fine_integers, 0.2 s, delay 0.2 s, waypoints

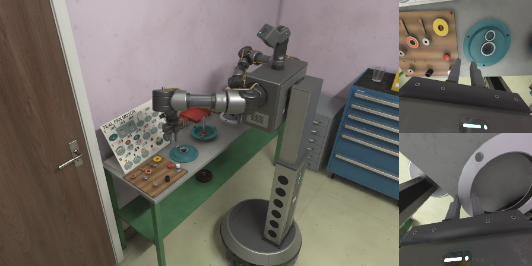R 351 -186 58, -2 1 -100, 85 -53 -2, 24. L 474 329 133, 0 0 -100, -30 -95 0, 23. Base. Camera -494 1378 1121, 50 -67 -55, -80 -60 0
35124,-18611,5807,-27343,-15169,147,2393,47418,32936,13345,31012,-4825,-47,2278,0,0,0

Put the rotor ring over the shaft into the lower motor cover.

35428,-17845,14796,-27472,-15214,86,1526,47388,32990,13318,31005,-4827,-31,2278,4,0,4
